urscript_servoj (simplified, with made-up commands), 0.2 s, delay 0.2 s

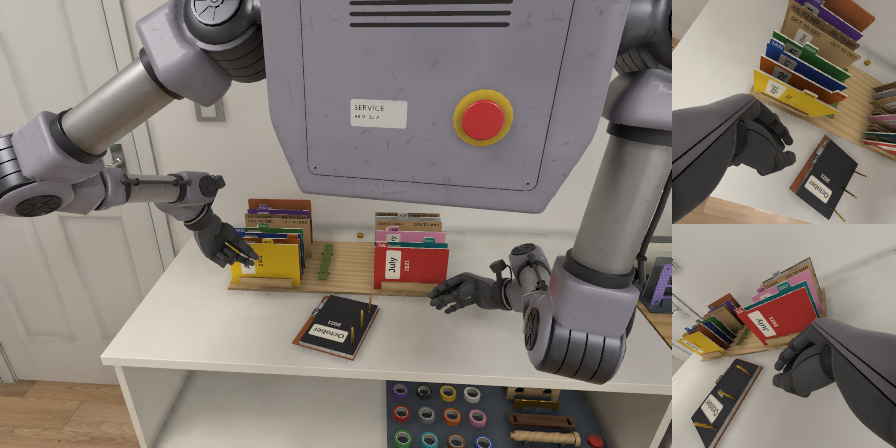R joints -12 -5 93 59 -59 -6, 352 -32 82, -19 86 -47, 98 13 -15, 4, tips 15 37 125, 21 57 125, 5 57 125, -12 57 122, -30 58 110. L joints -34 56 111 68 -45 74, 317 384 157, 1 -83 -56, -54 -48 69, 9, tips 15 -35 124, 21 -59 125, 5 -59 125, -11 -40 66, -27 -38 59. Torso joints 713. Base. Camera -479 -27 690, 86 23 -46, 25 -97 -2
right: servoj([-0.2160, -0.0839, 1.6166, 1.0251, -1.0369, -0.1022])
right: rq_move(243)
right: set_thumb([0.015, 0.037, 0.125])
right: set_index([0.021, 0.057, 0.125])
right: set_middle([0.005, 0.057, 0.125])
right: set_ring([-0.012, 0.057, 0.122])
right: set_little([-0.030, 0.058, 0.110])
left: servoj([-0.5858, 0.9845, 1.9389, 1.1891, -0.7795, 1.2993])
left: rq_move(232)
left: set_thumb([0.015, -0.035, 0.124])
left: set_index([0.021, -0.059, 0.125])
left: set_middle([0.005, -0.059, 0.125])
left: set_ring([-0.011, -0.040, 0.066])
left: set_little([-0.027, -0.038, 0.059])
set_torso([0.713])
set_base([0.000, 0.000, 0.0000])

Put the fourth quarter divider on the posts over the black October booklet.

right: set_middle([0.005, 0.056, 0.125])
right: set_little([-0.031, 0.058, 0.110])
left: servoj([-0.3760, 1.0140, 1.8039, 1.2069, -0.8724, 1.0291])
left: set_index([0.021, -0.058, 0.125])
left: set_ring([-0.011, -0.040, 0.065])
set_base([0.000, 0.000, -0.0001])
